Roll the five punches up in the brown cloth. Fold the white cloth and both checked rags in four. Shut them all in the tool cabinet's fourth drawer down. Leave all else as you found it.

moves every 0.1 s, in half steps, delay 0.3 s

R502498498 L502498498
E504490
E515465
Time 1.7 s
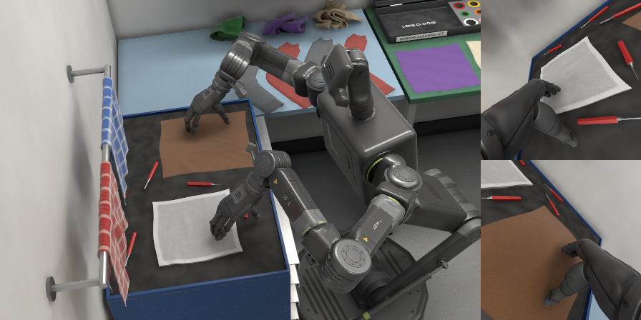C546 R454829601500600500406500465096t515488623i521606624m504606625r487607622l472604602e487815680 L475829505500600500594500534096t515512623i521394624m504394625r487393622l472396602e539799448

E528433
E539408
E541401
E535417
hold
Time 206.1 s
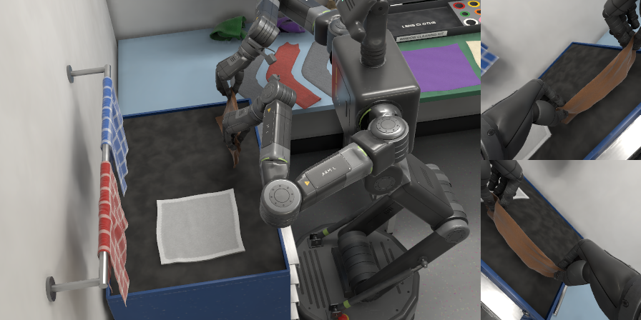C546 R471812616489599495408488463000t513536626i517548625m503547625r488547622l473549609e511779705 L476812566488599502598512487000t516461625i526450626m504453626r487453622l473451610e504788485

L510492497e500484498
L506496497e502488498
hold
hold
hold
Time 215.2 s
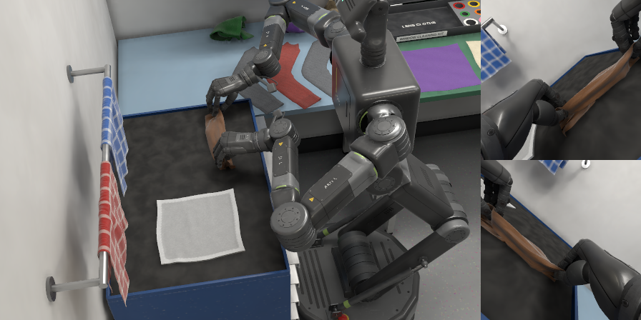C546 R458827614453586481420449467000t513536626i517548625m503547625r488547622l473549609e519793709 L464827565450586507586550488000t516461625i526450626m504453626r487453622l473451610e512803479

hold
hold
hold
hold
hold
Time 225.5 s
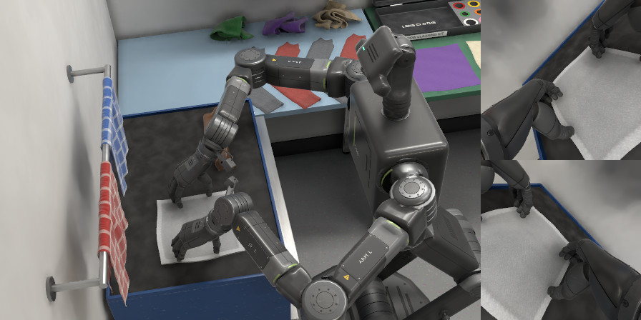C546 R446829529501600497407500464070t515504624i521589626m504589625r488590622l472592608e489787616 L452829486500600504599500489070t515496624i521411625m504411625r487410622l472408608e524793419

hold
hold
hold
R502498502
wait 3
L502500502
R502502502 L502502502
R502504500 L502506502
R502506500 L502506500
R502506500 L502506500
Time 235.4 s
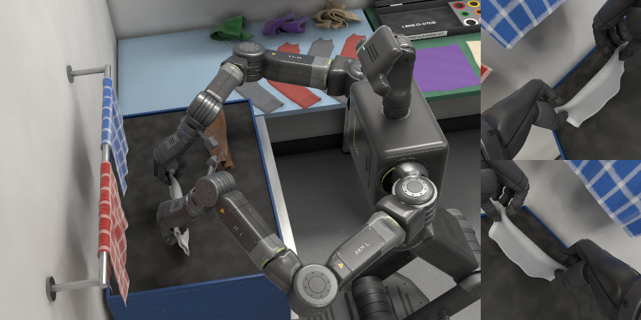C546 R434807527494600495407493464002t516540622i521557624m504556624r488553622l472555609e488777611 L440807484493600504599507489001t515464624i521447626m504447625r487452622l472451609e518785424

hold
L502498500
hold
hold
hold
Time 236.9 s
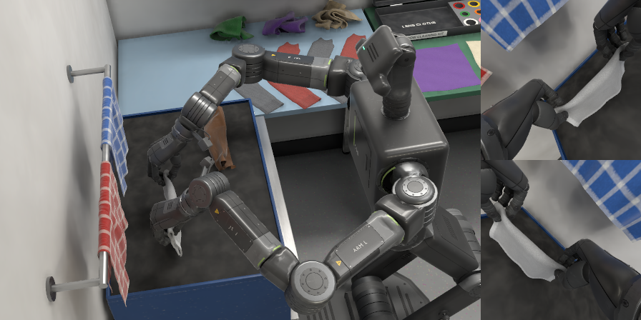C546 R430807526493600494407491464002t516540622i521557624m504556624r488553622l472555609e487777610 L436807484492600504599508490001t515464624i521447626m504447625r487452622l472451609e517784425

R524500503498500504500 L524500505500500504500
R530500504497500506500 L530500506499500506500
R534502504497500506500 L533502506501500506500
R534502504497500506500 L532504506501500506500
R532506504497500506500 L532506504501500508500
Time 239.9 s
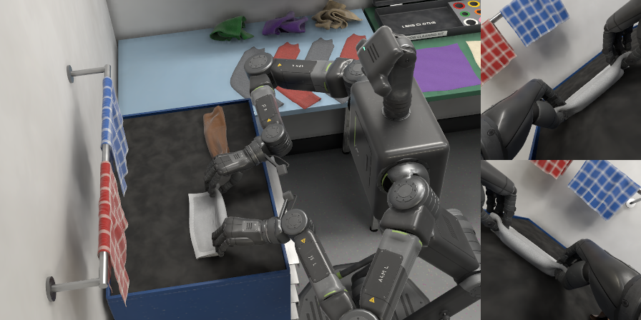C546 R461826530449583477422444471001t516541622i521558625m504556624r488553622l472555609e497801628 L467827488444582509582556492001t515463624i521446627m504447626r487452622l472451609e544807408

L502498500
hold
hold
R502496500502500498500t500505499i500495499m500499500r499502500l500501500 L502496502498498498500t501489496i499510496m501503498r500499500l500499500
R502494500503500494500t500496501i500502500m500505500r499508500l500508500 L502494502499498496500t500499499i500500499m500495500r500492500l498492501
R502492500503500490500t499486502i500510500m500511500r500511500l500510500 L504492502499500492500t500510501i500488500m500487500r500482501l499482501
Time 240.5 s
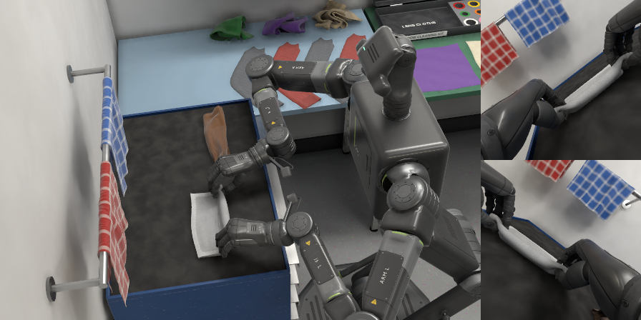C546 R463827530446581476424441472001t516541622i521558625m504556625r488553622l472555609e498803628 L468828488442581510581559493001t515463624i521446627m504447626r487452622l472451609e545808408

R504492500505498489500t499483502i500512500m500513500r500514500l500512500 L506490501499500488500t500514501i500488499m500484500r500480500l500480500
R506492501505498489500l500509500 L508490501498500486500t500514501i500485499l502487499
R508490501506500487500r500507500l501507500 L508490503498500486500t500507500i500492499r500493499l501493499e486476500
R510490501506500487500 L510492503498502486500t500502500l501497500
R512490501506500487500 L512490503498500486500
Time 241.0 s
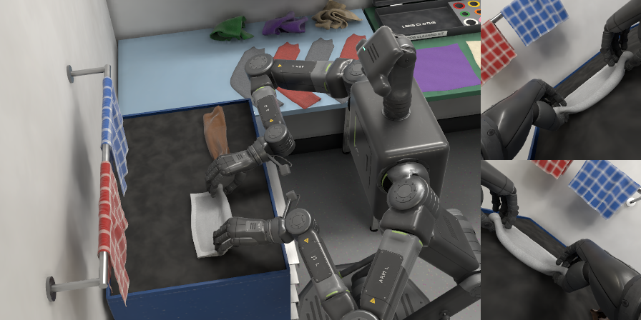C546 R463827530451584478421446471022t515529624i521566625m504567625r487564622l472566610e497801628 L469827488446584509584554493019t515470624i521437626m504435626r487436623l471434610e544807408

R514494502505500489500 L514492504498500486500
R516492502503500488500 L516492504499500488500
R514492504503498488500e496482498 L514492504499502490500
R514492504503498490500e496482498 L514492502499500490500
R514492504505500491500e494484497 L514492504499500490500
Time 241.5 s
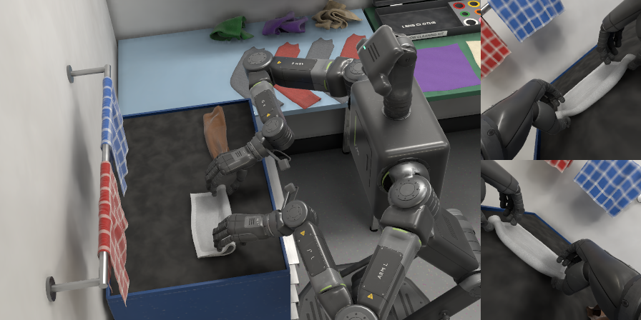C546 R466825531460590481416456468032t515523624i521570625m504571625r487571622l473572610e496797627 L472825489457590507590544492033t515477625i521429625m504430626r487429622l472427609e541802409

R514492502505500491500e493486493 L514492504499500490500
R512492501503500492500 L514492504499500492500
R512494501503500494500 L512492503499500492500
R510494501501500494500
R508496501 L506496503499500496500
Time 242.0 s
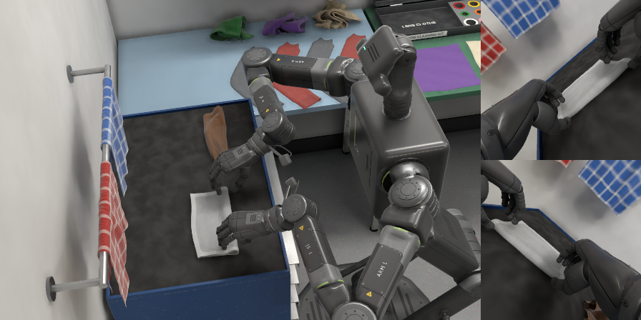C546 R469824531468594484413465466032t515523624i521570625m504571625r487571622l473572610e495793626 L475824489465593507593536491033t515477625i521429625m504430626r487429622l472427609e539800409

R504498500500500498500
hold
L502498500
hold
R502498502
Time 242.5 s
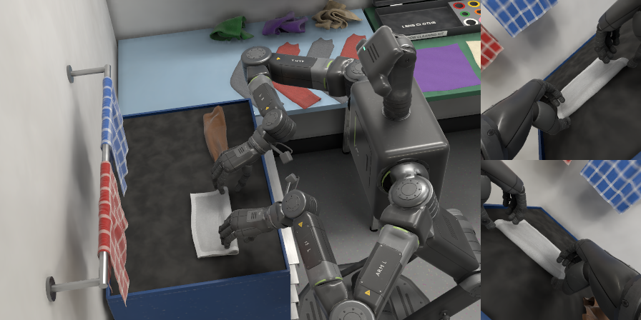C546 R471823531472595485411469466032t515523624i521570625m504571625r487571622l473572610e494792625 L477824490469595506595531491033t515477625i521429625m504430626r487429622l472427609e538799409

R502494502502498498500 L502494500500502498500
R501486504505496495500 L502488498499504496500
R497476508507492491500 L499478494495508489500
R493468511512486487500 L497468490492514485500
R486466516514480486500 L492466485492520483500
R479474522512476485500 L486472480494524483500
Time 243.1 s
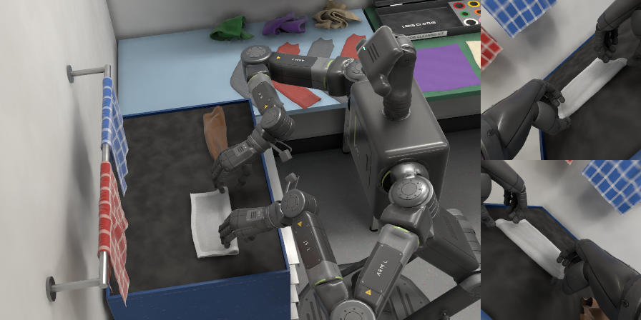C546 R471822532475596487411472464032t515523624i521570625m504571625r487571622l473572610e494791625 L477822489471596506595529489033t515477625i521429625m504430626r487429622l472427609e538798409

R472482527510474485500 L479480475494526483500
R468488528508474487500 L475486473494528485500
R471488527507476489500 L475486475496526487500
R473490523505478491500 L479490477497524490500
R480490518505482493500 L484490482497520492500
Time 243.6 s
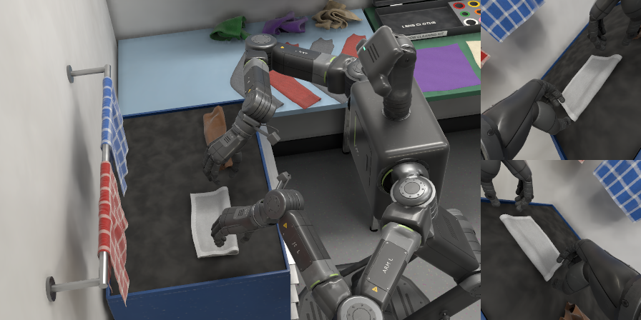C546 R467817536488599494417487446032t515523624i521570625m504571625r487571622l473573610e497784631 L474817485486599504594514471033t515477625i521429625m504430626r487429622l472427609e539791407

R486494514503486494500 L490494487499514494500
R493496509502490498500 L493494491499508496500
R497498506 Le498492502
hold
L502498502500500500500
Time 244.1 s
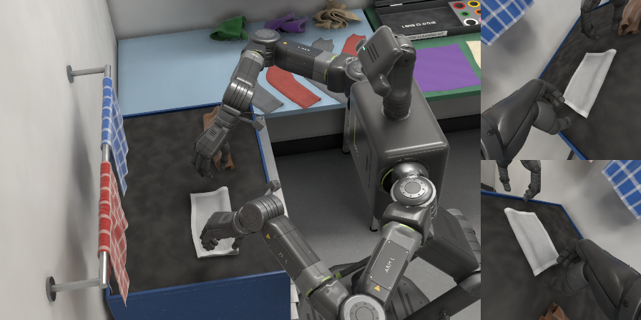C546 R461815541496600496426495433032t515523624i521570625m504571625r487571622l473573610e499782635 L470815480494600503589506455033t515477625i521429625m504430626r487429622l472427609e540788406

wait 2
L502498500
R500496504 L501500504500504500500t500505500i500495500m500495500r500495500l500495500
R497496508 L501500510500510500500t500511500i500490500m500489500r500489500l500489500
R490496515 L498500520498518500500t500515500i500485500m500485500r501486500l500485500
R485496522 L495500528498524500500t500517500i500484500m500483500r500484500l500486498
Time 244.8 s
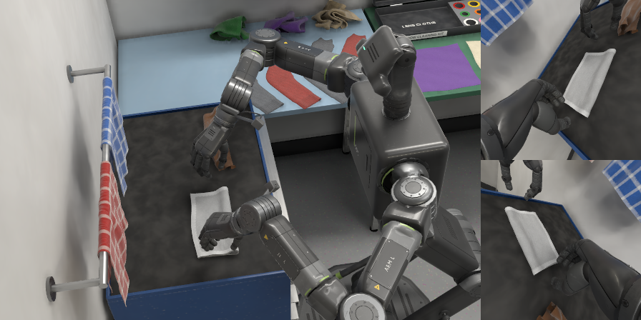C546 R461815541496600497427495432032t515523624i521570625m504571625r487571622l473573610e499782635 L469815479495600503589506454033t515477625i521429625m504430626r487429622l472427609e539788406

R482496528e512492516 L494502535498528500500r500488500l500492498
R482494528 L491502537500530500500l500496498
R482494528 L493502537498532500500i500498500
R482494528498500500500 L494502535498532500500
R480494528 L494504535498532498500
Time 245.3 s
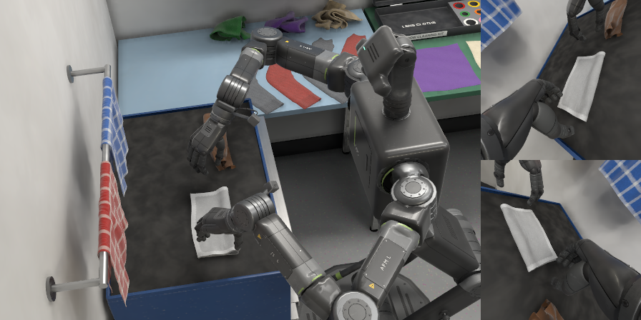C546 R458815545496600497427495432032t515523624i521570625m504571625r487571622l473573610e501782638 L468816484496600502581505441072t515497625i521410625m504409626r487409622l473410609e536788409

R480494528 L492504535500532498500
R481494526500500502500 L492502535500532500500
R483496526 L492502535500532500500
R482494528 L494502535498532500500
R482494528 L494502535498532500500
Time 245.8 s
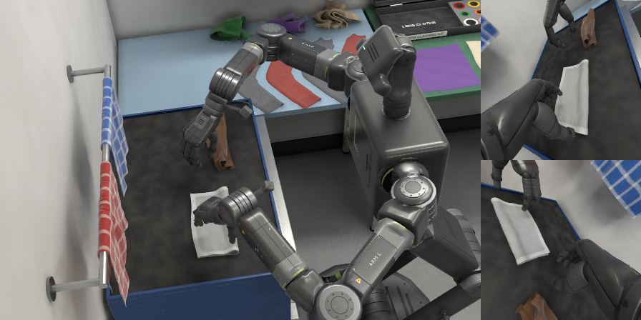C546 R453814552496600496427494432032t515523624i521570625m504571625r487571622l473573610e504782641 L466817493498600502562503422076t515499625i521408625m504407626r487407622l473410609e528790414

R480494528498500502500 L494502535498532500500
R481494526 L492502533498530500500e468498534
R481494526 L494506533498530498500e470496535
R483494524 L494508533500532498500
R483492526 L494514532500528500500
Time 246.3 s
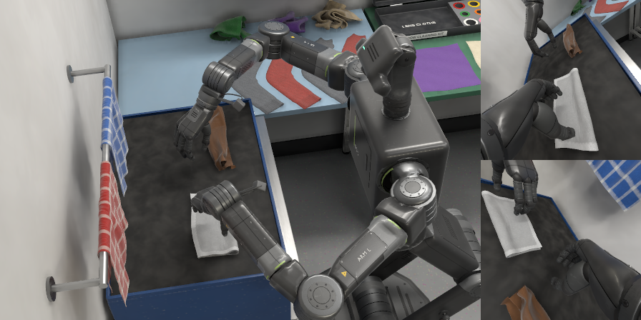C546 R448813558495600495427493432032t515523624i521570625m504571625r487571622l473573610e506782644 L463818501499600501539502408076t515499625i521408625m504407626r487407622l473410609e520791422

R483494526 L495528524500522500500
R483494526 L498534514500514500500
R485496522500502502500 L501534504500506500500
R488496517 L502528500
R493496509 L502520498
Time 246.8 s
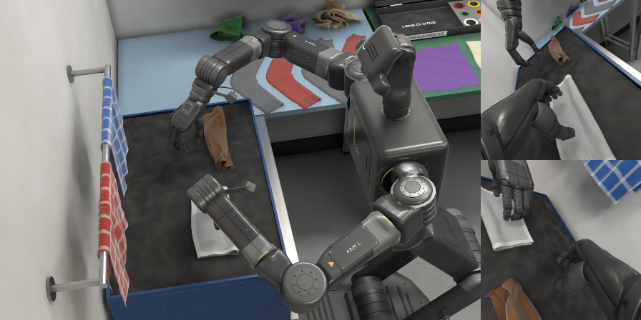C546 R443812565495600494427492432032t515523624i521570625m504571625r487571622l473573610e508783646 L461821509500600500516500401076t515499625i521408625m504407626r487407622l473410609e514792430

R497496506 L502512498
R500496502
hold
hold
hold
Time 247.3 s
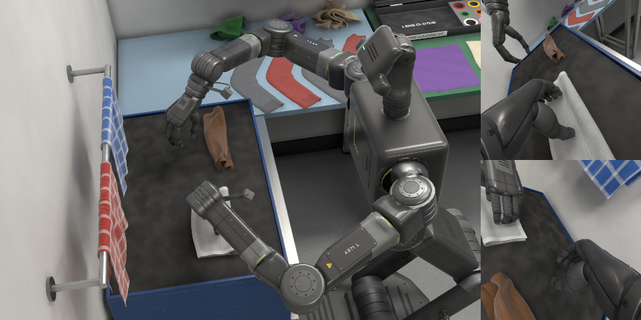C546 R440811569494600494426492433032t515523624i521570625m504571625r487571622l473573610e509783647 L461828510500600500513500401076t515499625i521408625m504407626r487407622l473410609e514796431

L502498498
hold
R502498496 L502498496
hold
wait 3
L502500498
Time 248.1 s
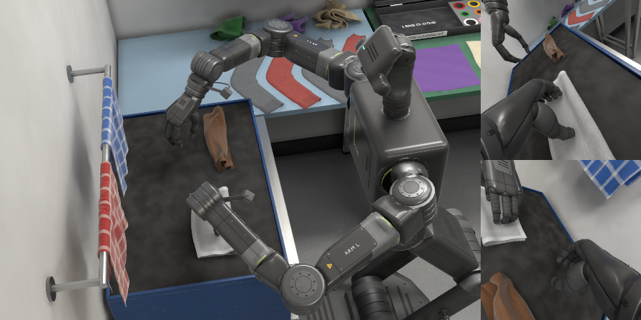C546 R440811569494600494426492433032t515523624i521570625m504571625r487571622l473573610e509783646 L461828510500600500513500401076t515499625i521408625m504407626r487407622l473410609e514796431

L502502498
L502506498
L502506498
L502506498
L502506498
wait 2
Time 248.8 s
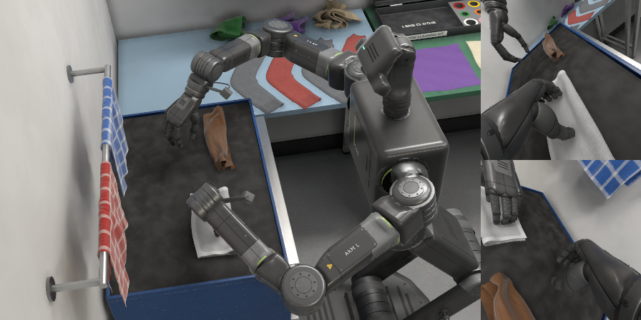C546 R440811569494600494426492433032t515523624i521570625m504571625r487571622l473573610e509783646 L461829510500600500513500401076t515499625i521408625m504407626r487407622l473410609e514797431

hold
Lm500501499
L502506498t500500499
Lm500501500
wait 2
Lt500494500i500503500m500504500r500502500l500502500
Lt500489500i500509500m500509500r500508500l500508500
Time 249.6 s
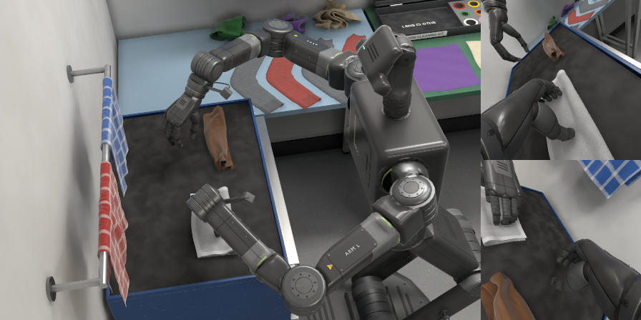C546 R440811569494600494426492433032t515523624i521570625m504571625r487571622l473573610e509783646 L461830510500600501513501401077t515499624i521408625m504407625r487407622l473410609e514797431

Lt500485500i500513500m500512500r500512500l499510500
Lt500486501i500513500m500512501r500512500l499508499
Lt500488501i500512500m500512501r500512500l500509499
L502506498t500490500i500512500m500512500r500512500l500511500
L502506498t500490500i500512500m500512500r500512500l500505500
Lt500491500i500505500m500505500r500506500l500505500
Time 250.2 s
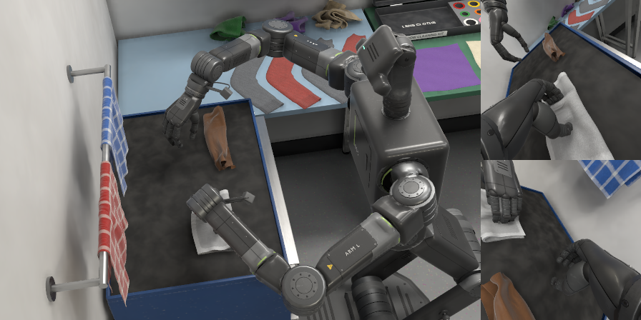C546 R440811569494600494426492433032t515523624i521570625m504571625r487571622l473573610e509783646 L461830510500600501513501401053t515487624i521419625m504419625r487419622l472421609e514797431

Lt501497500i500505500m500505500r500504500
Lt501496500l500502500
Lt501496499m500501500r500505500l500504500
L502504498t501491498i500504499m500502500r500505500l500505500
Lt501488497i500506498m500503499r500505500l500505500
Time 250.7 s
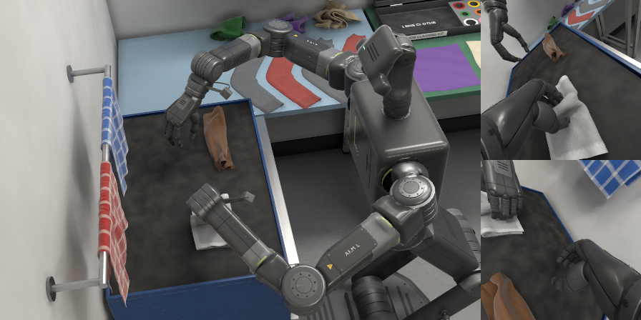C546 R440811569494600494426492433032t515523624i521570625m504571625r487571622l473573610e509783646 L461830510500600501513501401028t514475625i521432625m504432625r487432622l472431609e514797431

Lt501491498
hold
L504504499i500502500r500501500
Lt500498500r500501500l500501500
Lt500500501i500501500r500502500
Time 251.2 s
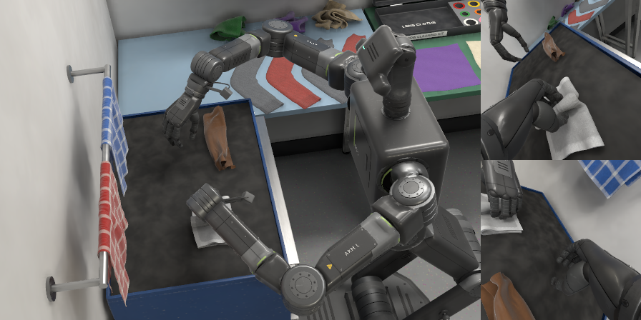C546 R440811569494600494426492433032t515523624i521570625m504571625r487571622l473573610e509783646 L461830510500600501513501401014t515466623i521438624m504437624r487439622l472438609e514797431

L502506496t500501501m500500501l500501500
Lt500502501i500500501l500501500
Lm500501501r500502500l500502500
hold
R502498496 Li500501500r500502499l500502500
L502506498m500501500r500502499
hold
Lt500501500
hold
L502504496
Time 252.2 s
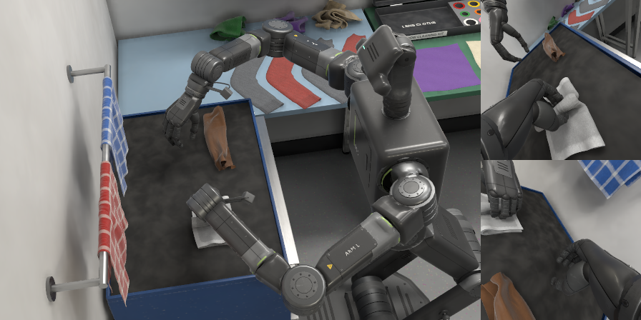C546 R440811569494600494426492433032t515523624i521570625m504571625r487571622l473573610e509783646 L461830510500600501513501401013t515467624i521439625m504438625r487443622l472442609e514797431

hold
L502506496
hold
Lt500501500
hold
hold
Lt500501501
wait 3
Lt500499500i500501500r500501500
L502504496t501494498i500503499m500502500
L502502496t501490497i500506499m500503500l501501500
Lt501487496i499507498m500504499
Lr500501500
L504500497i500506498m500503499r500502500l500501500
Li500506498
hold
L502502498t501490497m500503499
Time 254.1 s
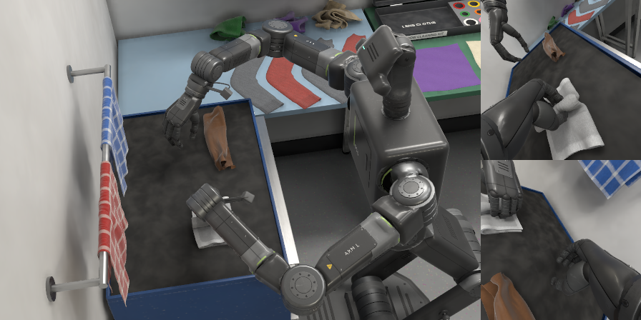C546 R440811569494600494426492433032t515523624i521570625m504571625r487571622l473573610e509783646 L461830510500600501513501401008t515464623i521441625m504440625r487444622l473443609e514797431

hold
Li500507498
hold
Lm501504499l500501500
Lt501489497
hold
Lr500501500
L502494498m500504499
L502490498t501489496i499508498r500502500
L502480498l500501500
L502468498
L504458500t501488496m500504498
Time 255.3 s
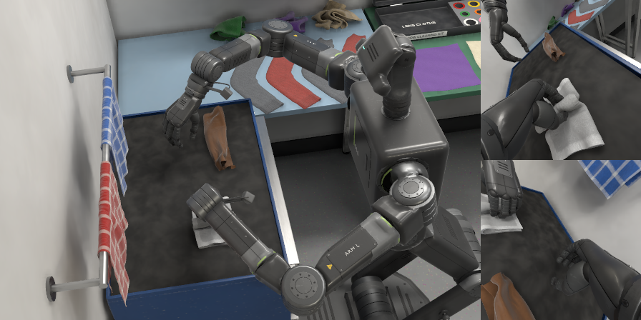C546 R440811569494600494426492433032t515523624i521570625m504571625r487571622l473573610e509783646 L461829510500600501513501401007t515463623i521441625m504441625r487445622l473444609e514797431

L504458500
L504458502502500500500i500508497
L504458502m500504499
L507460507502500500500
L510462513502500500500
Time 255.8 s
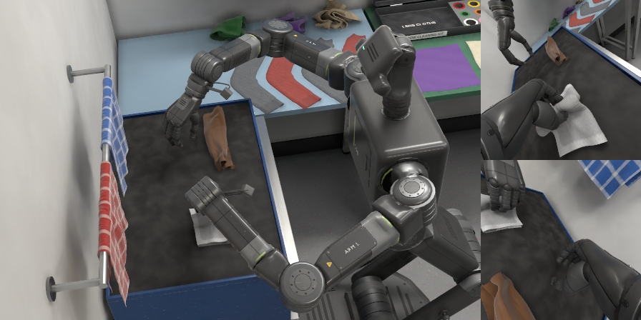C546 R440811569494600494426492433032t515523624i521570625m504571625r487571622l473573610e509783646 L461823510500600500513500401007t515464624i521442626m504442625r487447622l472445609e513794432

L514462518
L516466520502500500500
L515470522504500500500
L517472526
L517476528504500500500
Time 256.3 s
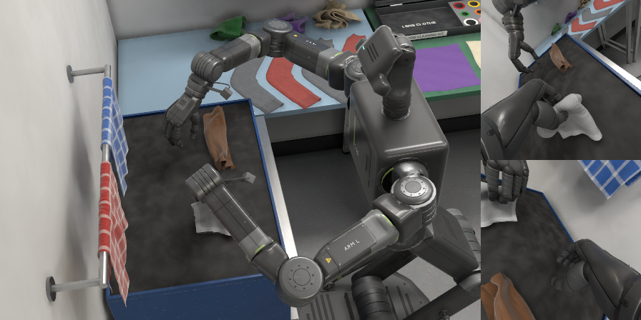C546 R440811569494600494426492433032t515523624i521570625m504571625r487571622l473573610e509783646 L462814512500600502513502401007t515464624i521442625m504442625r487447622l472445609e512790433

L519480529e493486509
L518484530
L520488533502500500500
L520490535
L518494534
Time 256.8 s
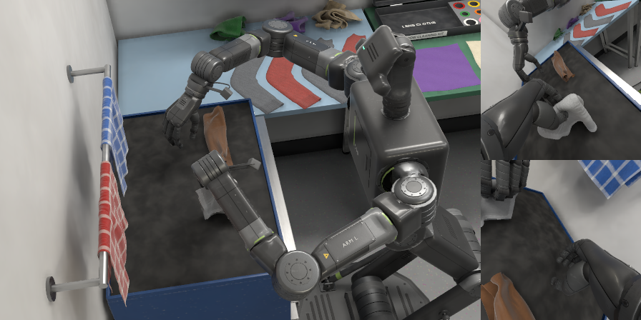C546 R440811569494600494426492433032t515523624i521570625m504571625r487571622l473573610e509783646 L466807519500600505513505401007t515464624i521442625m504442625r487447622l472445609e510787435

L518496534502500500500
L518498534
L518498534
L518498536502500502500
L520498535
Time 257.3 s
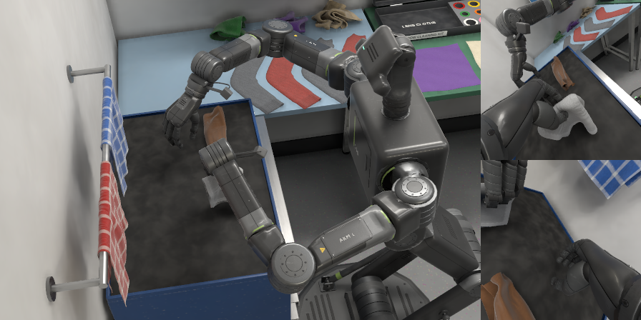C546 R440811569494600494426492433032t515523624i521570625m504571625r487571622l473573610e509783646 L470806528500600505513505401007t515464624i521442625m504442625r487447622l472445609e508786439

L520498535502500500500
L518496534502500500500
L518496534
L518496532502500500500
L517498528
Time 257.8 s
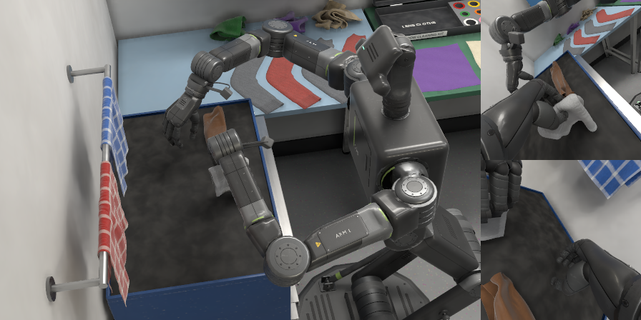C546 R440811569494600494426492433032t515523624i521570625m504571625r487571622l473573610e509783646 L474806537499600506513507401007t515464624i521442625m504442625r487447622l472445609e506786443

L513498524502500500500
L510498517
L507498509
hold
hold
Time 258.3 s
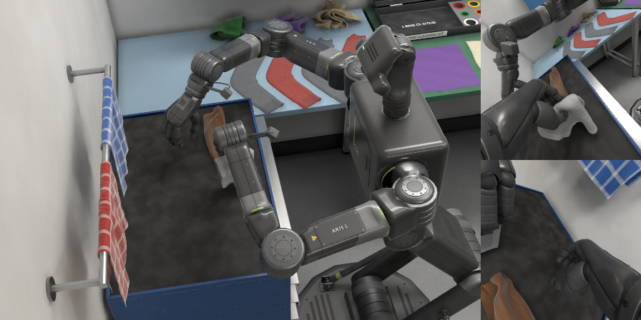C546 R440811569494600494426492433032t515523624i521570625m504571625r487571622l473573610e509783646 L477806545499600508513508401007t515464624i521442625m504442625r487447622l472445609e504786448

hold
hold
L502500496506500501500e503502492
L503502494512500501500
L503504490518500502500
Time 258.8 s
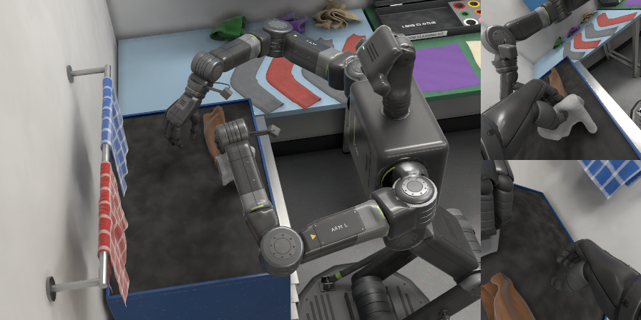C546 R440811569494600494426492433032t515523624i521570625m504571625r487571622l473573610e509783646 L478806546499600508513508401007t515464624i521442625m504442625r487447622l472445609e503786449

L503506488524500503500
L503508488526500505500
L503510488526500505500t501488496
L503510488526500503500
L504512486528500503500
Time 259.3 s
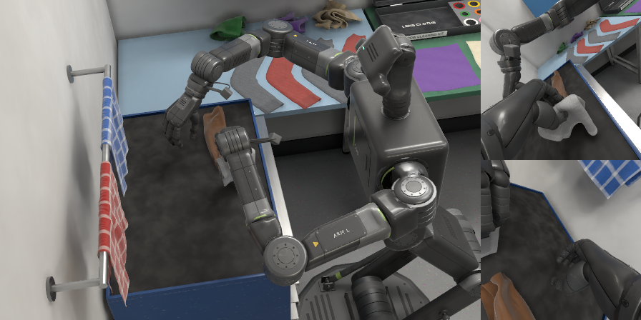C546 R440811569494600494426492433032t515523624i521570625m504571625r487571622l473573610e509783646 L478806546498599516513516402007t515463623i521442625m504442626r487447622l472445609e506790444

L504514482528500503500
L504514480526500503500
L507516479522500503500
L505516478518500502500
L505516476514500502500
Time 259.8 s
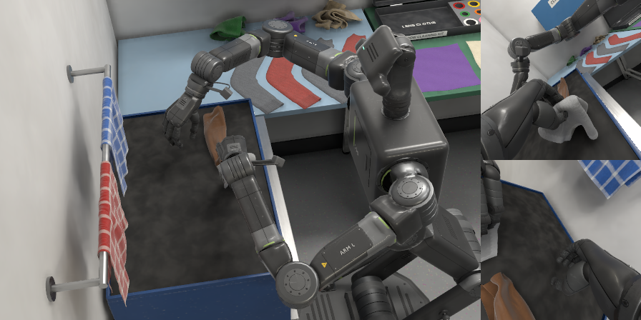C546 R440811569494600494426492433032t515523624i521570625m504571625r487571622l473573610e509783646 L478809543494592540512540409006t515463623i521442625m504441626r487447622l472445609e512803436

L505516476510500501500
L505514476508500501500
L504512480508502501500
L504506484
L503506490504500500500
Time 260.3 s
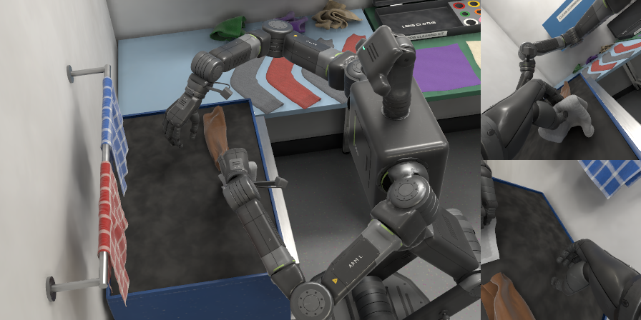C546 R440811569494600494426492433032t515523624i521570625m504571625r487571622l473573610e509783646 L479813539493585552511552415006t515463623i522441625m504441626r487447622l472445609e520812431

hold
hold
hold
hold
L503500494
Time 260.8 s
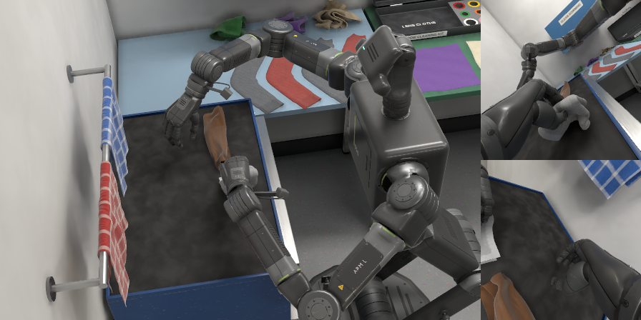C546 R440811569494600494426492433032t515523624i521570625m504571625r487571622l473573610e509783646 L479816536493583556511556418006t515463623i522441626m504441626r487447622l472445609e524816429

L503504488502500500500
L504510480
L507514477504500500500
L507516475504500500500
L507516475504500500500e524510483
L505516472504500500500e524508483
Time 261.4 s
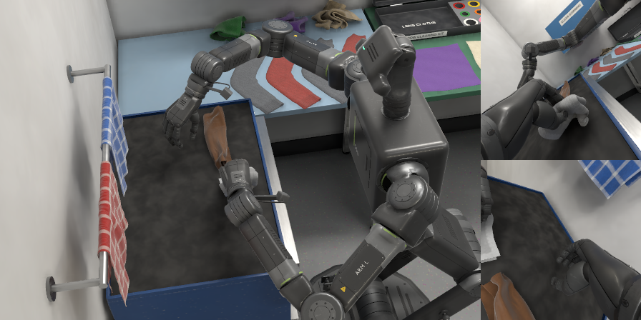C546 R440811569494600494426492433032t515523624i521570625m504571625r487571622l473573610e509783646 L479817534492582556511557418006t515463623i522441626m504441626r487447622l472445609e525816428

L505516474504500500500
L505516474504500500500
L505516476504500502500
L505518474504500500500
L505516476504500500500
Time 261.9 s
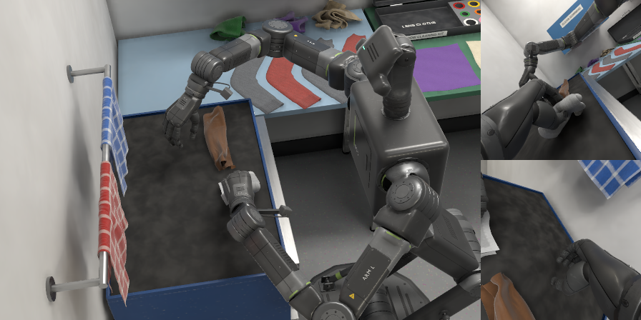C546 R440811569494600494426492433032t515523624i521570625m504571625r487571622l473573610e509783646 L480821528492580559511560420006t515463623i522441626m504441626r487447622l472445609e531819424

L505514478504502500500
L504512482
L504510484502500500500
L503508488
hold
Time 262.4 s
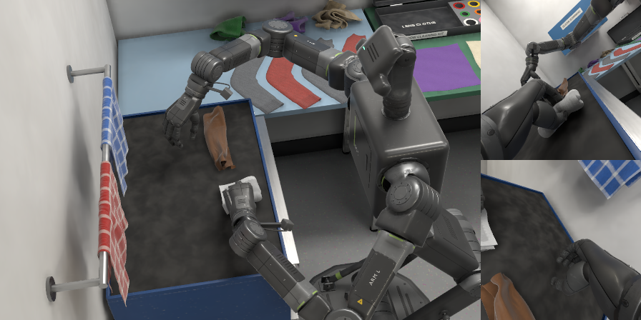C546 R440811569494600494426492433032t515523624i521570625m504571625r487571622l473573610e509783646 L481825523492579561510562422006t515463623i522441626m504441626r487447622l472445609e537823421

hold
hold
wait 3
L502496500
hold
hold
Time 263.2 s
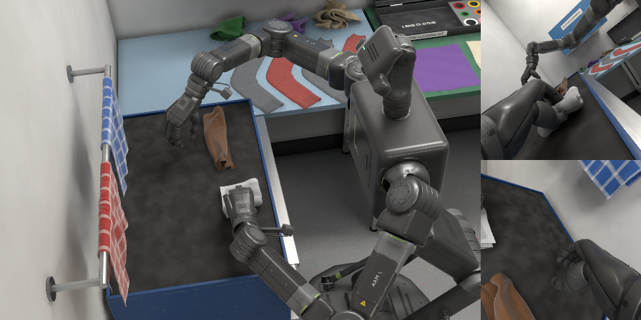C546 R440811569494600494426492433032t515523624i521570625m504571625r487571622l473573610e509783646 L481827521492578562510562423006t515463623i522441626m504441626r487447622l472445609e539824420

L502498500502500500500
hold
L502498500500500500500
L502496498498500500500t501495498i499503498m500501498r500496500l499496501
L504494497494500499500t500507501i499494500m500493500r501491500l499489501
L503492494490500499500t500515501i500488500m500488499r500481500l499485500
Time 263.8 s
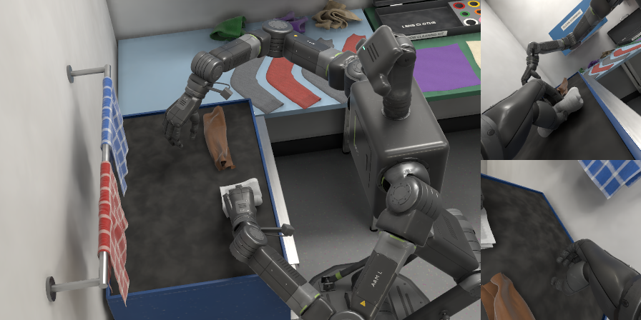C546 R440811569494600494426492433032t515523624i521570625m504571625r487571622l473573610e509783646 L481827521492578562510563423006t515463623i522441626m504441626r487447622l472445609e539824421

L503490492488500499500t500516501i500488500m500488500r500485500l501486499
L503488490486500498500m500493500r500490500
L503488488488500499500t500504500i500497500l501495500
L504490486488500499500
L506492487490500499500
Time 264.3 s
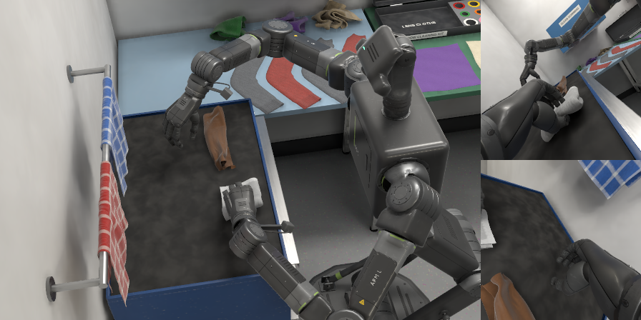C546 R440811569494600494426492433032t515523624i521570625m504571625r487571622l473573610e509783646 L481826520493581558511558419030t515475624i521430625m504430625r487430622l472430609e537821420

L504490486490500499500t500499500
L504492486490500499500
L504492486492500499500
L504492486492500501500
L504492486492500499500
